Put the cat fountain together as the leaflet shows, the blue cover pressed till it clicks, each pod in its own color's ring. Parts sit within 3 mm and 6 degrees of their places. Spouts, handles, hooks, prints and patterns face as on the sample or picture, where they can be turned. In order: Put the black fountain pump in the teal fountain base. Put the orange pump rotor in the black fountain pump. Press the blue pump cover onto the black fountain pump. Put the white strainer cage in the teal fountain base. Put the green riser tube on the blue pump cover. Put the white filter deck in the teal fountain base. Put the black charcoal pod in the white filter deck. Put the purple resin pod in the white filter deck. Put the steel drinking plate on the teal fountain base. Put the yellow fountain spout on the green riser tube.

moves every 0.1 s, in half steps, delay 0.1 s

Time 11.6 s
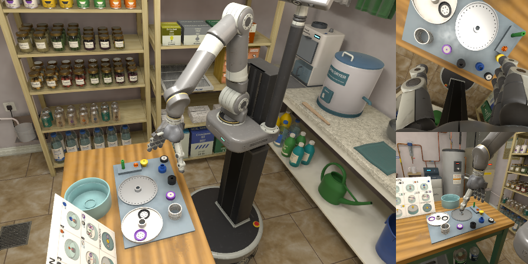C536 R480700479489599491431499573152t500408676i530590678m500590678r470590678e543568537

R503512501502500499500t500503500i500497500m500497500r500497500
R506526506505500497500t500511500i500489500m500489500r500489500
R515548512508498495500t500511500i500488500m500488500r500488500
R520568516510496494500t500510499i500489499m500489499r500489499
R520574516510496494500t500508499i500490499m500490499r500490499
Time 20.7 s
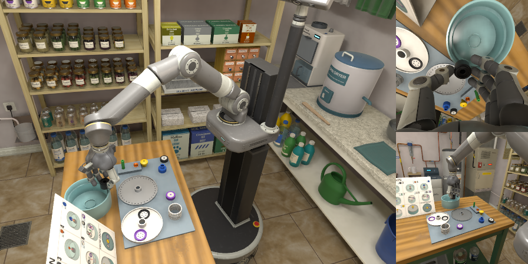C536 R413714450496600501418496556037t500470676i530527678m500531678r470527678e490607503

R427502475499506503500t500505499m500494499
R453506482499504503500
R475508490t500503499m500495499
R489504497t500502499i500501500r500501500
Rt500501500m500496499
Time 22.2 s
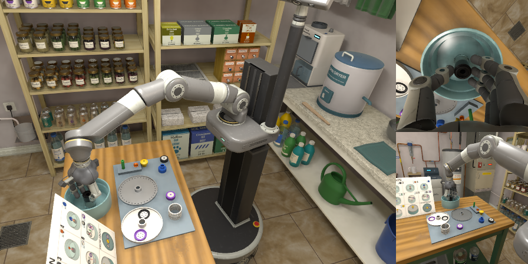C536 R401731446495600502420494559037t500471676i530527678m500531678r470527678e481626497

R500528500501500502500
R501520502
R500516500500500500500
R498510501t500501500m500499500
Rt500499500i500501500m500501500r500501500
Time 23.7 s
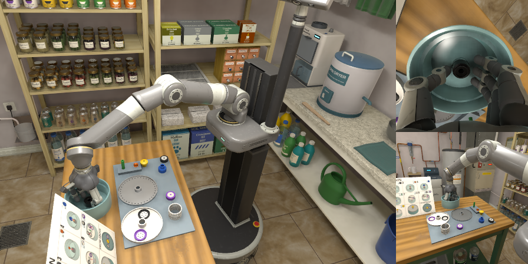C536 R400734447494600502420494560049t500463675i530534678m500535679r470534678e480628496

R503438505
R516428521500502500500e516442525
R528430541499504498500t500503500i500498500m500497499r500498500e523422537
R539444563499504498500t500502500i500499500r500499500
R549462575499506498500i500498500r500498500
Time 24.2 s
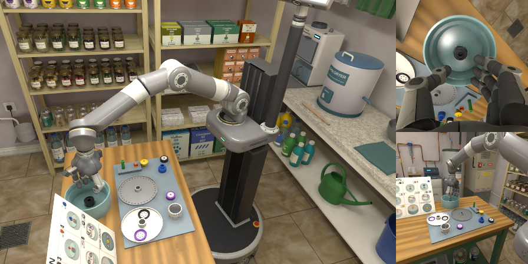C536 R406717455494600502421494561045t500465675i530533678m500533678r470533678e486610504

R554480579499506498500t500503500m500498500
R554490582497506499500t500508498i500496499m500495499r500496499
R555498584499506498500t500502500i500499500m500499500r500499500
R555502584498506497500t500506499i500496500m500497500r500496500
R555506581498506497500t500497502i500501501m500502501r500501501
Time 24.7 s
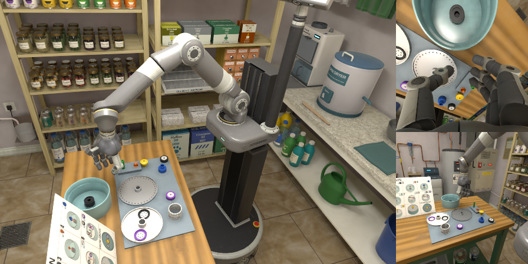C536 R421715478495600499425497566038t500469675i530531677m500530678r470531677e498591518

R554508582499506498500
R554508582499506498500t500496501
R553510578499506498500m500501500
R545514568499506498500
R536516553
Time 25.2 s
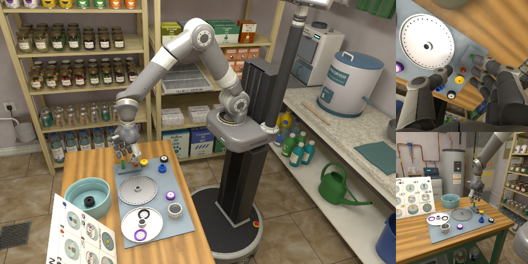C536 R436717499495600497429498570042t500466676i530531678m500532678r470531678e507581528

R521514534500502500500
R512512519
R504508507
hold
hold
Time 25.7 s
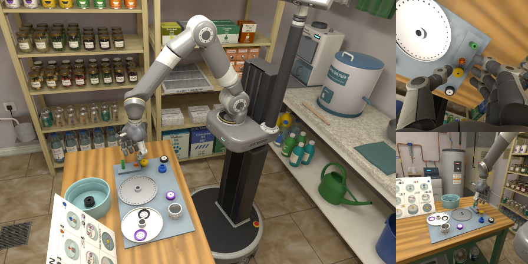C536 R439720504495600497429498571042t500466676i530531678m500532678r470531678e508580530

hold
R500508500
R500518500
R500534500
R500546500
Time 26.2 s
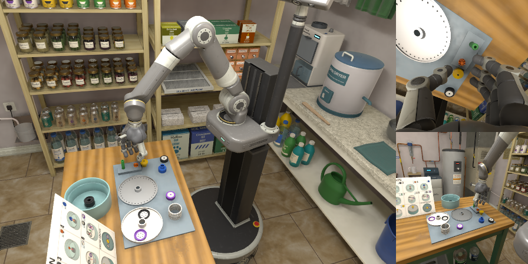C536 R439724504495600497429498571042t500466676i530531678m500532678r470531678e505582529

R500548500
R501544502t500504500i500496500m500495500r500496500e471520499
R501530502t500512500i500488500m500488500r500488500
R500518500t500512500i500488500m500488500r500488500
R500510500t500501500i500499500m500499500r500499500
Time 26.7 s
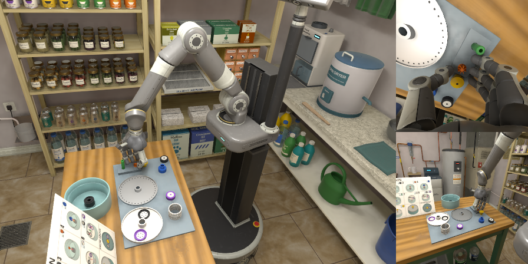C536 R439735504495600497429498571025t500474676i530523678m500523678r470523678e499587528

R500504500t500504499i500498499m500497499r500498499
Rt500504500i500497500m500497500r500497500
Rt500504499i500497499m500497499r500497499
Rt500507498i500496499m500496499r500496499
Rt500510496i500494498m500494498r500494498
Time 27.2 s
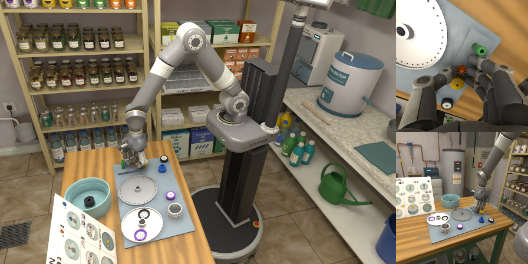C536 R439735504495600497429498571018t500478675i530519677m500520678r470519677e498587528

R500498500
R500490500m500493498
R500476500t500506498m500491498
R499454498i500499500m500491497
R497434495i500499500r500499500
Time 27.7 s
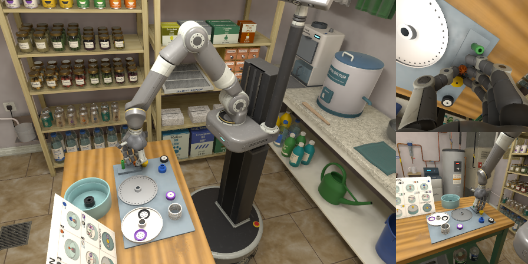C536 R439730504495600497429498571016t500482674i530514676m500521678r470515676e502584529

R488420481m500490497
R479416466
R464430447t500506498
R455448432501502497500
R447468422
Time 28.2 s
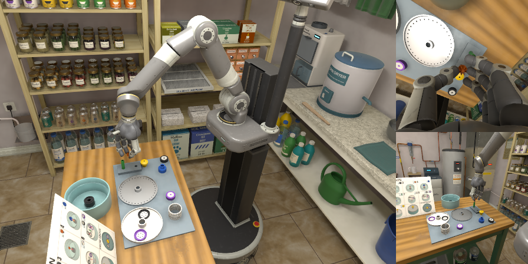C536 R432709493495600497430499571016t500482674i530514676m500521678r470514676e507581527

R443482417500502500500
R444494415
R444502415
R443508417
R443510417499502503500
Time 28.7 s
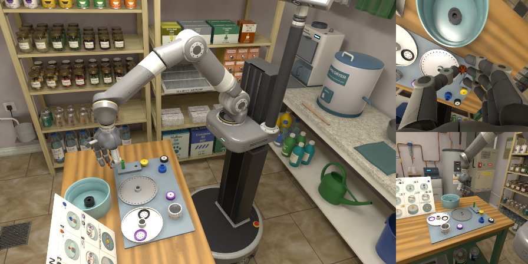C536 R416708469496600498431499572016t500482674i530514676m500521678r470514676e496594514

R443512417
R446512418
R454516430
R462516443
R475514464
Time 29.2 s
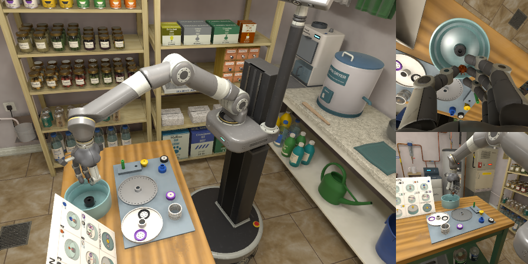C536 R403712449495600498431498573016t500482674i530514676m500521678r470514676e485614501

R487512482
R494508494
hold
hold
Rt500506499i500499500m500489496
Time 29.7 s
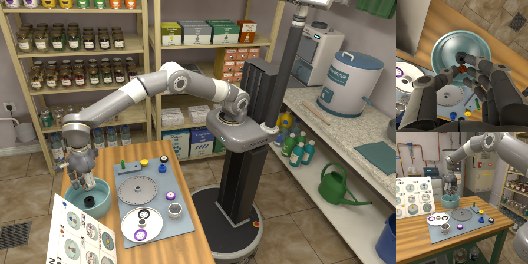C536 R401714447495600498431498572016t500482674i530514676m500521678r470514676e484617500

hold
R502504499502502503500
R502514499504502507500
R502528496508500509500t500505498m500490497r500499500
R503542493510498512500t500504499i500501501m500491498r500500501
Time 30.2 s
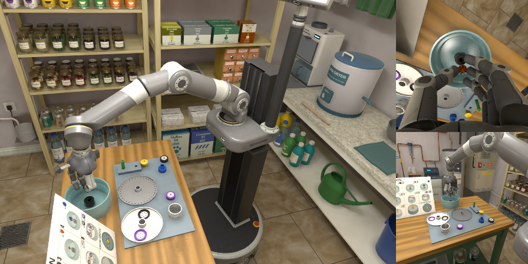C536 R401717446490600501432492573016t500481675i530513676m500521678r470514676e485618498

R504550495509500511500t500503500
R502546499t500502500i500501501m500492498r500501501e496516490
R499536503t500502500i500502501m500493498r500502501
R498526501t500502499m500495498
R502520499t500501499i500502500r500502500
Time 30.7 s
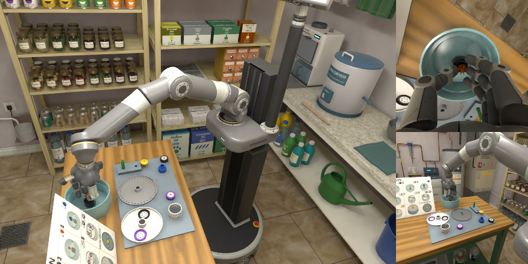C536 R401728446486599505432486572017t500480676i530515677m500520679r470515677e485621495

R502518499i500502500m500496499r500502500
R501520502
R498518501t500501499m500498499
R498506501t500501500i500499500m500499499r500499500
R498502501t500499500i500499500m500500499r500499500
